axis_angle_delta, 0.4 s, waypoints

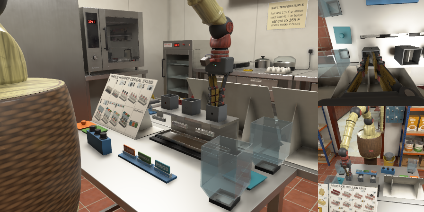R 673 -286 206, -2 1 -100, 26 97 1, 13. Base. Camera -208 -598 435, 81 53 -24, 54 -84 -2

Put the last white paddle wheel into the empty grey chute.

position: 0.1 0.0 0.9; gripper: 1.3
base: 0.0 0.0 0.0
